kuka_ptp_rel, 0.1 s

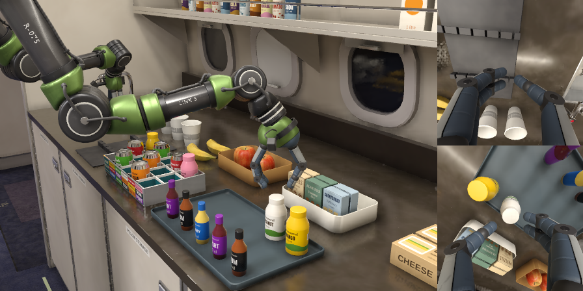R joints 27 17 86 -18 -67 -152, 560 -503 148, 0 0 -100, -59 81 0, 43, tips 0 -31 145, 12 29 146, -12 29 146. L joints 9 27 68 -38 -82 -107, 637 373 127, 0 0 -100, 16 99 0, 12, tips 0 15 145, 12 -14 147, -12 -14 146. Torso joints 836. Base. Camera -191 -1174 579, 62 72 -32, 76 -65 -1

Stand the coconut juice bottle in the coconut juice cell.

R: PTP_REL {A1 0.05, A2 0.00, A3 -0.99, A4 -0.11, A5 0.96, A6 0.29}
L: GRIP(12.1)
